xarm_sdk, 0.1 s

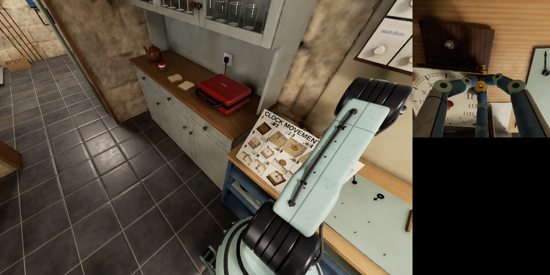R 15 -639 907, 0 0 -100, -86 51 1, 17, tips 0 -16 146, 15 6 146, -14 10 146. Base. Camera 32 159 1529, 51 -42 -75, -64 -77 0
arm.set_servo_cartesian([15.1, -638.8, 907.4, 179.7, 0.1, -120.9])
arm.set_gripper_position(100)
arm.move_thumb(0.0, -16.1, 145.7)
arm.move_index(14.6, 5.8, 146.2)
arm.move_middle(-14.2, 10.1, 146.2)
base.move(0.0, 0.0, 0.0)

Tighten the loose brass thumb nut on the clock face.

arm.set_servo_cartesian([15.3, -637.2, 908.3, 179.7, 0.2, -121.2])
arm.set_gripper_position(15)
arm.move_thumb(0.0, -11.1, 143.7)
arm.move_index(5.5, 4.9, 143.1)
arm.move_middle(-7.2, 3.0, 143.2)
base.move(0.0, 0.1, 0.0)
